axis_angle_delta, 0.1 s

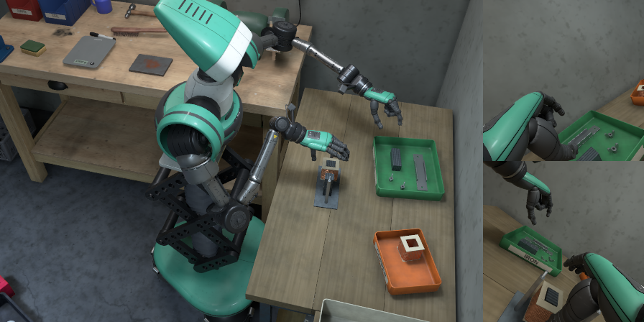R 434 33 976, 40 8 -91, 91 6 40, 96, tips 15 -10 123, 21 104 124, 4 105 126, -13 105 121, -28 103 103. L 609 189 1025, 46 -41 -79, -82 15 -55, 36, tips 15 -12 124, 15 -82 125, 6 -43 74, -10 -40 66, -22 -39 60. Base. Camera 506 -1221 2247, -20 66 -73, 96 28 -2

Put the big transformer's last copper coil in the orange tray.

right position: 0.2 0.0 -1.5; rotation: -0.96 -0.25 0.14 0.1; gripper: 9.0; thumb: 0.0 0.9 0.1; index: 0.0 -0.9 0.1; middle: 0.0 -0.4 0.0; ring: 0.0 -0.7 0.0; little: 0.0 -0.4 0.2
left position: 0.0 0.0 0.0; gripper: 3.6; thumb: 0.0 0.0 0.0; index: 0.0 0.1 0.0; middle: 0.0 -0.1 0.0; ring: 0.0 0.0 0.0; little: 0.0 -0.1 0.0
base: 0.0 0.0 0.0
